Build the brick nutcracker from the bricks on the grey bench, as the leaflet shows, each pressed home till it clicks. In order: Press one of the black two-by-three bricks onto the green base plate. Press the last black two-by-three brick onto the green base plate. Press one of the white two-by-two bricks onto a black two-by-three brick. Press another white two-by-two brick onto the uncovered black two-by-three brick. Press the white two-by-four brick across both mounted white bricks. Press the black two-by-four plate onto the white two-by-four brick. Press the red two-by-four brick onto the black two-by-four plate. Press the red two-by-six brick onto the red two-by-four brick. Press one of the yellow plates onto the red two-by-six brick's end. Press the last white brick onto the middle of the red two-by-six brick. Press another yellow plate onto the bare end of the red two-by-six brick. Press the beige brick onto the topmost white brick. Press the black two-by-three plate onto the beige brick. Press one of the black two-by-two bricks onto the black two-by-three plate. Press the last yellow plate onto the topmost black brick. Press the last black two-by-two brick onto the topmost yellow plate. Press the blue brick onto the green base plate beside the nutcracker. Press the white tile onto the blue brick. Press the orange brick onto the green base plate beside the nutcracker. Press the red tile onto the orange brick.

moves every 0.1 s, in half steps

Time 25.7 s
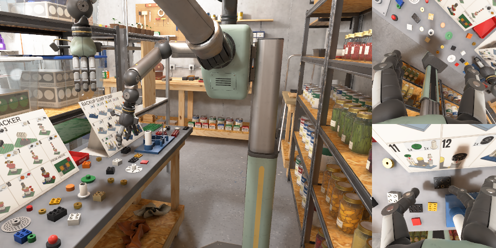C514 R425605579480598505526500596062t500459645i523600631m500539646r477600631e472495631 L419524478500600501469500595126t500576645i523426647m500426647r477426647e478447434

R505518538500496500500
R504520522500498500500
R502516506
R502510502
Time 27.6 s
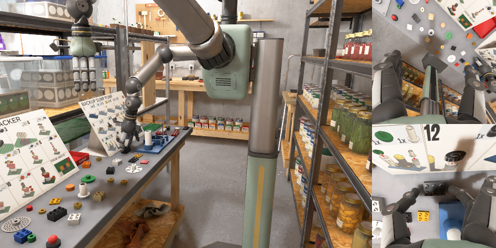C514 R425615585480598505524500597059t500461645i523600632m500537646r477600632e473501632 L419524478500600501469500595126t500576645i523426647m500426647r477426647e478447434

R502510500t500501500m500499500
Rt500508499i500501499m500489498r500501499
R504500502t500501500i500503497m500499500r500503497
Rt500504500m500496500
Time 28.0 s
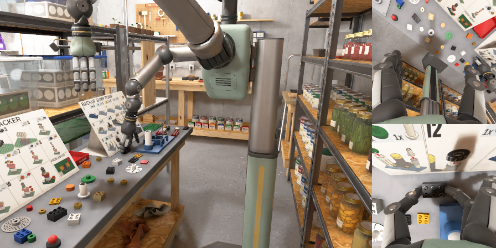C514 R425617585480598505524500597046t500466644i523599632m500530646r477599632e473502632 L419524478500600501469500595126t500576645i523426647m500426647r477426647e478447434

Rt500504500i500503497m500494500r500503497
Rt500515497i500501499m500478494r500501499
Rt500524492i500497502m500465486r500497502
Rt500525492i500495504m500464485r500495504
R502496502t500523493i500495504m500468488r500495504
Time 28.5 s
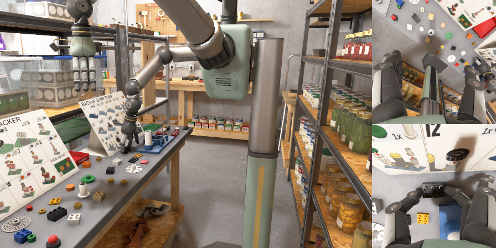C514 R426617585480598505524500597041t500469644i523594637m500528646r477594637e473502632 L419524478500600501469500595126t500576645i523426647m500426647r477426647e478447434

R502484502t500520495i500496502m500471490r500496502
R502468502t500523493i500498502m500467487r500498502
R502450502500504500500t500526492i500498501m500463484r500498501
R502436506500508500500t500526491i500494503m500462483r500494503
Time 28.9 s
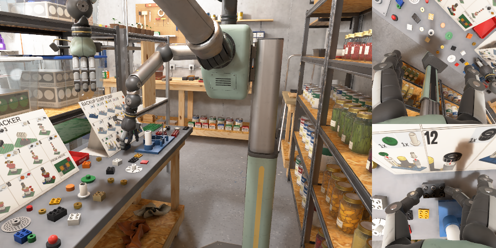C514 R425610585480598505525500597041t500469644i523590639m500528646r477590639e473498633 L419524478500600501469500595126t500576645i523426647m500426647r477426647e478447434

R508430528500516500500i500495503m500461483r500495503
R512432553500524500500t500526491i500494503r500494503
R518444581500532500500i500495503r500495503
R521458601500536500500
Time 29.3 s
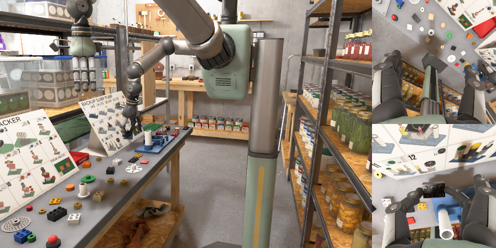C514 R427596596481598509541500591041t500469644i523583643m500528646r477583643e478489643 L419524478500600501469499595126t500576645i523426647m500426647r477426647e478447434

R522472615500540500500
R522482619500544500500
R525488621500548500500
R523490623500550500500e546494555
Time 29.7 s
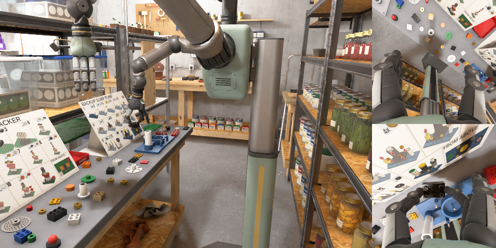C514 R431592622485598514569500572041t500469644i523581644m500528646r477581644e488487658 L419524478500600501469500595126t500576645i523426647m500426647r477426647e478448434

R525492623502550500500e541496545
R525494621502552500500e541504541
R524500619500552500500e539504535
R523500621500550500500e536504532
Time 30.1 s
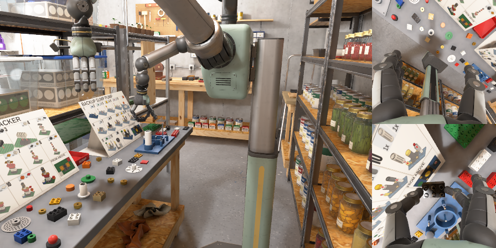C514 R436591649492598519592500540041t500469644i523581644m500528646r477581644e498487669 L419524478500600501469500595126t500576645i523426647m500426647r477426647e478447434

R523502623502550500500
R523504621502548500500
R522508617500544500500
R522512613500542500500
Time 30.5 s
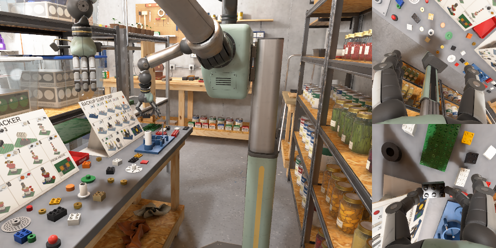C514 R440593676500598521600500504041t500469644i523581644m500528646r477581644e505489675 L419524478500600500469500595126t500576645i523426647m500426647r477426647e478447434

R519520603502538502500
R518526591502532502500
R515536571502524500500
R509542549502518500500
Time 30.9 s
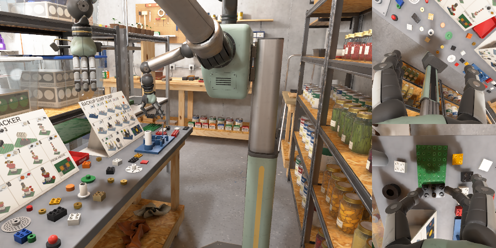C514 R444599696505598521598500479041t500469644i523581644m500528646r477581644e506495675 L419524478500600500469500595126t500576645i523426647m500426647r477426647e478447434

R506542528502514502500
R505538514502512502500
R504528504
R502520500
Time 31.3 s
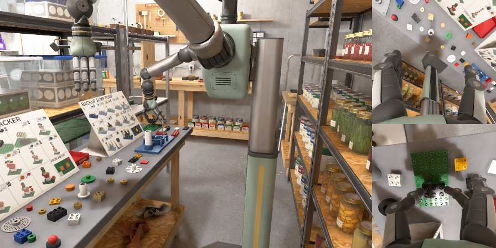C514 R444608701507598521596500470041t500469644i523581644m500528646r477581644e503501673 L419524478500600500469500595126t500576645i523426647m500426647r477426647e478447434

R502510498
R502504498
R502500500
hold
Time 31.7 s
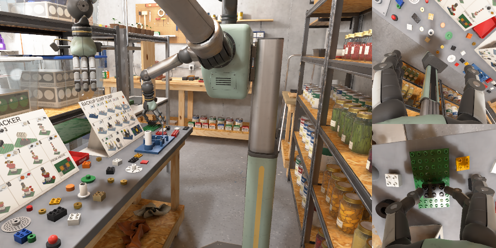C514 R444610701506598521596500471041t500469644i523581644m500528646r477581644e503502673 L419524478500600500469500595126t500576645i523426647m500426647r477426647e478447434

hold
hold
hold
hold
hold
R502498496
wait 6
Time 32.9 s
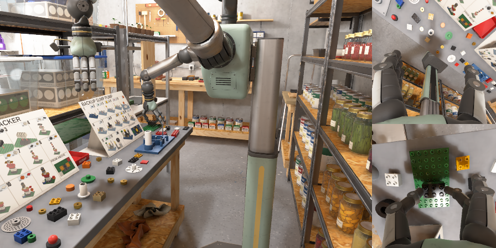C514 R444610700506598521596500471041t500469644i523581644m500528646r477581644e503502673 L419524478500600500469500595126t500576645i523426647m500426647r477426647e478447434

R503504492498498500500
R503510488498498498500
R503516492
R502518496
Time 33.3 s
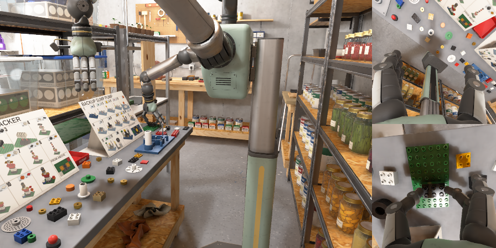C514 R444613699507598520596499471041t500469644i523581644m500528646r477581644e502503672 L419524478500600500469500595126t500576645i523426647m500426647r477426647e478447434

R502514498
R502508498
R504506500
R504508500
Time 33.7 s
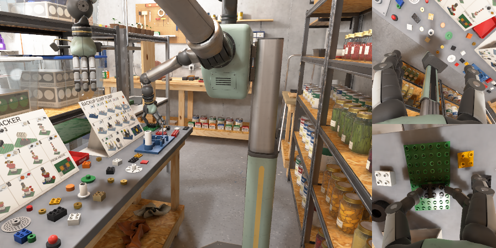C514 R444615699507598520596499472041t500469644i523581644m500528646r477581644e501505671 L419524478500600500469500595126t500576645i523426647m500426647r477426647e478447434

R506512500498500500500
R506520502
R508526501498498498500
R508528503
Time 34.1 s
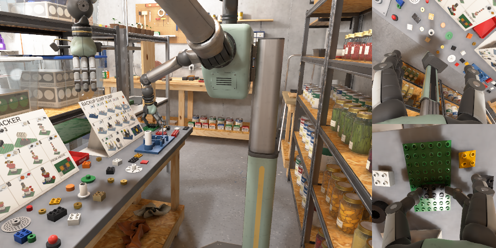C514 R444616699507598520596499472041t500470644i523581644m500528645r477581644e501506671 L419524478500600501469499595126t500576645i523426647m500426647r477426647e478447434

R510526503
hold
hold
R506508500t500520495m500470490
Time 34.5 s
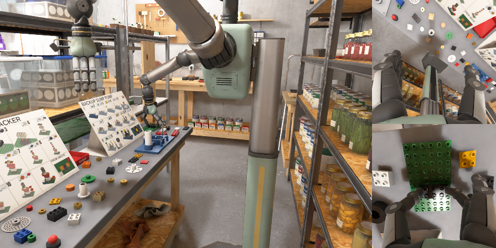C514 R444616699507598520596499472041t500470644i523581644m500528645r477581644e500507670 L419524478500600501469499595126t500576645i523426647m500426647r477426647e478447434

R504494498498500500500t500507499m500489498
R502494498t500500499m500500501
Rt500500499m500501500
R504494498t500500499
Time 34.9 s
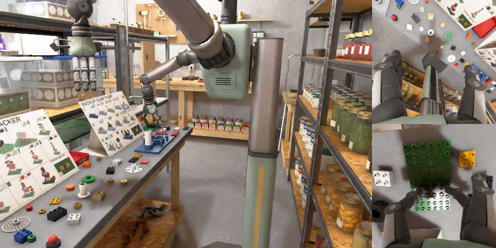C514 R444615699507598519596499472045t500467644i523581644m500530646r477581644e501506672 L419524479500600500469500595126t500576645i523426647m500426647r477426647e478447434

R504492498t500499500m500500499
R502482498t500498500m500501499
R502468498t500493501i500507496m500507500r500507496
R506454494500496500500t500492501i500512493m500508501r500512493e509468509
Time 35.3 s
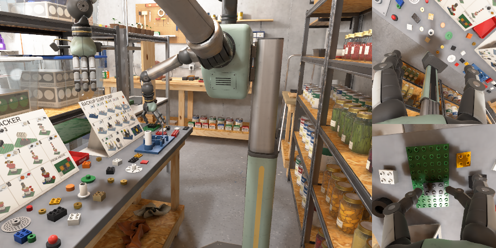C514 R444611698506598519596499473052t500464644i523584643m500534646r477584643e503503673 L419524478500600500469500595126t500576645i523426647m500426647r477426647e478447434

R511444481498492500500t500498501i500516489m500503501r500516489e517458515
R521440458494486502500t500499500i500514490m500501500r500514490
R530438438490478503500
R537440425488470501500i500506495r500506495
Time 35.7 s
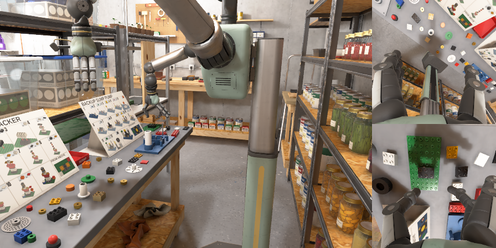C514 R449597688502599515599500486057t500462645i523600632m500536646r477600632e512493679 L419524478500600500469500595126t500576645i523426647m500426647r477426647e478447434

R538438417486466501500i500503497m500501500r500503497
R538440417484466499500i500502498r500502498
R537446421486468499500i500504497r500504497
R531454430488472499500
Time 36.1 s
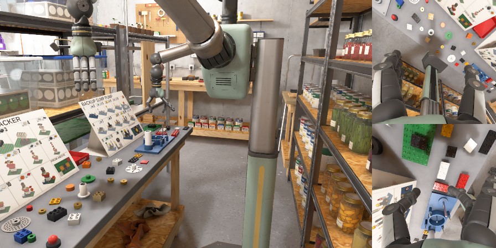C514 R457585670499600506599500511057t500462644i523601631m500537646r477601631e523487684 L419524478500600500469500595126t500576645i523426647m500426647r477426647e478447434

R526458440490478499500i500502498r500502498
R523466452492484499500i500501499r500501499e510482501
R517474463494488498500e502478498
R512482471496492498500e494480494
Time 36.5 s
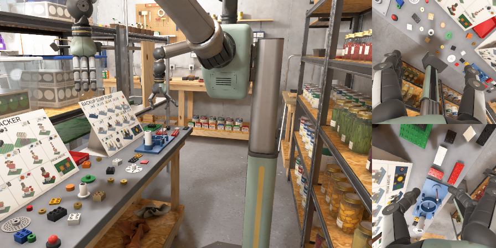C514 R461578661500600501597500523058t500462644i523603629m500537646r477603629e526483685 L419523478500600500469500595126t500576645i523426647m500426647r477426647e478447434

R509486479e496484496
R507492489e498492498
hold
hold
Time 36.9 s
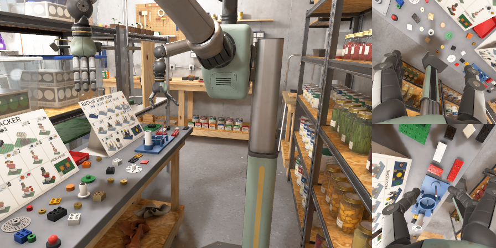C514 R462577659500600500597500524058t500462644i523603629m500537646r477603629e527481685 L419524478500600500469500595126t500576645i523426647m500426647r477426647e478447434

hold
hold
B500501501
B501504506
B502511514
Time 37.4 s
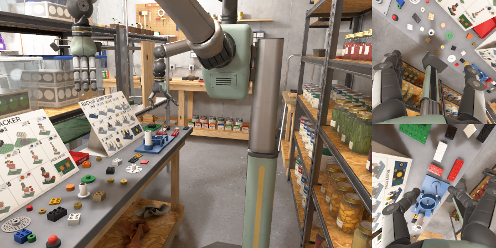C514 R461577658500600500597500524058t500462644i523603629m500537646r477603629e525481684 L419523477500600500468500595126t500576645i523426647m500426647r477426647e478447433

B503519525
B504526535
B505533545
B506540553
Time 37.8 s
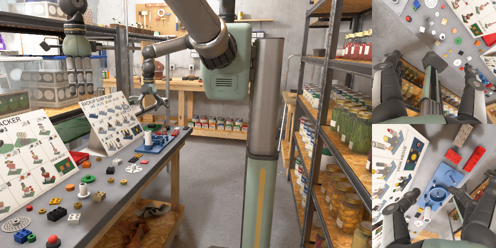C514 R445577637500600500594500534058t500462644i523603629m500537646r477603629e506481670 L422524453500600500459500591126t500576645i523426647m500426647r477426647e486447415

B506546561
B506550567
B507553572
B507555575
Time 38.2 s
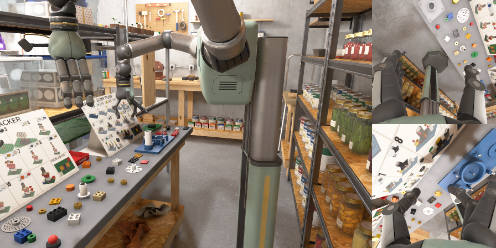C514 R421577592500600500585500552058t500462644i523603629m500537646r477603629e475481637 L435524407500600500441500581126t500576645i523426647m500426647r477426647e505447383

B507558578
B507558577
B507558578
B506555575
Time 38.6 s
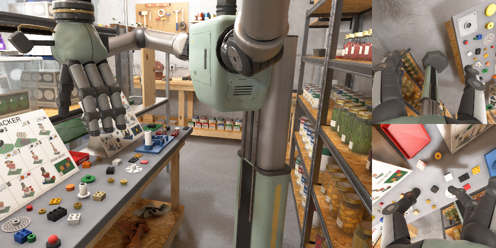C514 R404577534500600500570500571058t500462644i523603629m500537646r477603629e446481590 L462524357500600501424500565126t500576645i523426647m500426647r477426647e536447351

B506553572
B506549566
B506545561
B506539553
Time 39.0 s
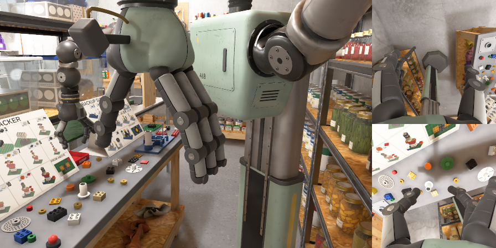C514 R402577481500600500554500584058t500462644i523603629m500537646r477603629e431481545 L495524321500600501412499547126t500576645i523426647m500426647r477426647e569447330

B505532544
B504526535
B503519525
B502511515
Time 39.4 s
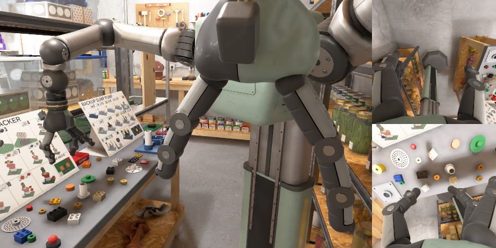C514 R405577453500600500544500590058t500462644i523603629m500537646r477603629e427481520 L516524304500600501407499537126t500576645i523426647m500426647r477426647e588447321

hold
hold
R498514498 B500500500
R497528486
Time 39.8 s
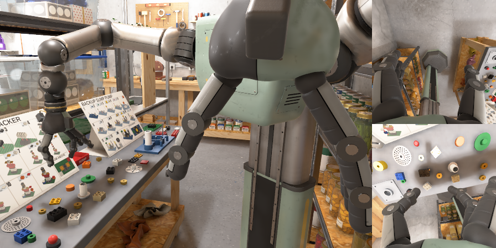C514 R405578451500600500543500590058t500462644i523603629m500537646r477603629e426482517 L517523304500600500407500536126t500576645i523426647m500426647r477426647e589447321

R498542474
R496552468
R494564466
R494570466
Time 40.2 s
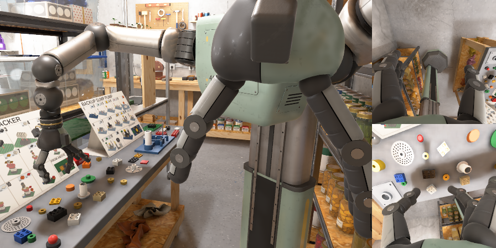C514 R404590444500600500543500590058t500462644i523603629m500537646r477603629e423487508 L518524303500600500407500536126t500576645i523426647m500426647r477426647e590447321

R494570470498498500500
R494564474
R497554482e493524462
R499542490
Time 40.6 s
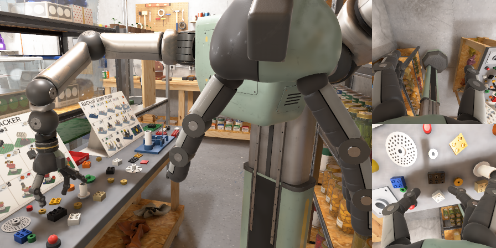C514 R403605438501600500543500590058t500462644i523603629m500537646r477603629e421493499 L517524303500600500407500536126t500576645i523426647m500426647r477426647e590447321

R502530498
R502518502
R502510502
R502504502
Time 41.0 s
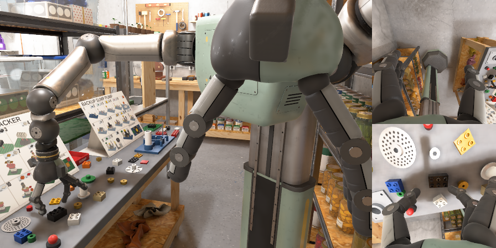C514 R403610438501600500543500590058t500462644i523603629m500537646r477603629e420496497 L518524303500600500407500536126t500576645i523426647m500426647r477426647e590447321

hold
hold
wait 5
R500500502
hold
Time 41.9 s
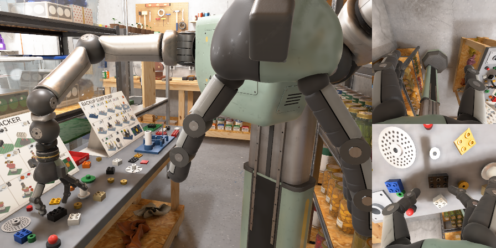C514 R403610438500600500543500590058t500462644i523603629m500537646r477603629e421496497 L518524303500600500407500536126t500576645i523426647m500426647r477426647e590447321

hold
hold
R501500508
R499500512
R499504514500502502500
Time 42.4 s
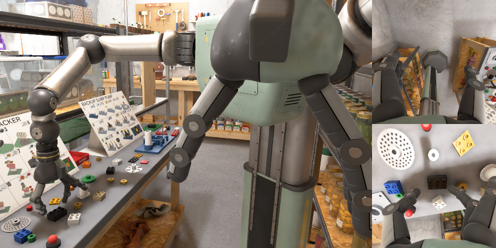C514 R402610439500600500543500590058t500462644i523603629m500537646r477603629e421496498 L518524303500600500407500536126t500576645i523426647m500426647r477426647e590447321

R499508512
R501516508
R500522502t500501500m500498500
R502524500t500505500m500495500
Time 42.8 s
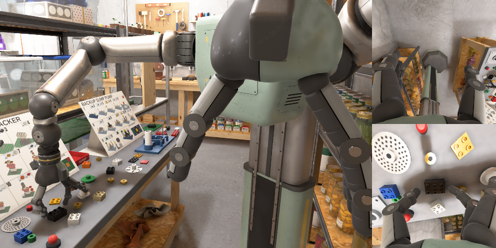C514 R402614440500600500544500590057t500462644i523603629m500537646r477603629e421498498 L518524303500600500407500536126t500576645i523426647m500426647r477426647e590447321

R502518500
R502508502m500495500
R502504502t500504500m500495500
Rt500504500
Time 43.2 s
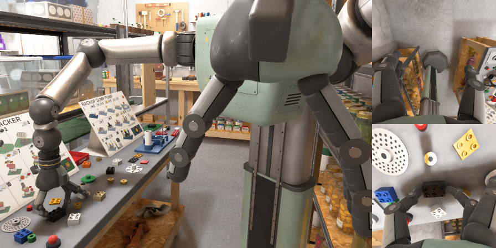C514 R402617440500600500544500590047t500466645i523603629m500531646r477603629e421500497 L518524303500600500407500536126t500576645i523426647m500426647r477426647e590447321

Rt500501500m500499500
Rt500510498i500497503m500485496r500497503
Rt500519495i500494505m500470490r500494505
Rt500526491i500494505m500462483r500494505
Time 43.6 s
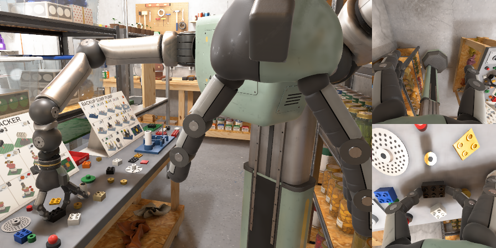C514 R402617440500600500544500590042t500468644i523599632m500528646r477599632e421500497 L518524303500600500407500536126t500576645i523426647m500426647r477426647e590447321

Rt500524492i500494505m500465486r500494505
R502496502t500522494i500494505m500469489r500494505
R502486502t500520495i500494505m500472490r500494505
R500472502t500522494i500494505m500468488r500494505
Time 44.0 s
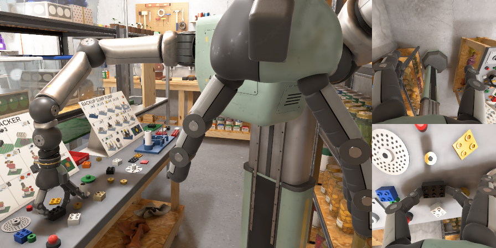C514 R402616440500600500544501590041t500469644i523593637m500528646r477593637e421499498 L518524303500600500407500536126t500576645i523426647m500426647r477426647e590447321

R500460502t500526492m500463484
R502452502t500527491m500462483
R506444506502504500500
R509440511502508500500m500461483
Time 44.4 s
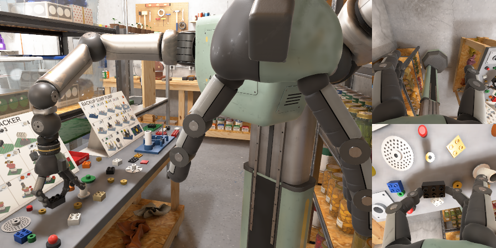C514 R402604441499600500545500589041t500469644i523588641m500528646r477588641e421494501 L518524303500600500407500536126t500576645i523426647m500426647r477426647e590447321

R522442527500518500500
R533446544500530500500e514474553
R540446557500540500500e518474561
R544446561502546500500e523484571
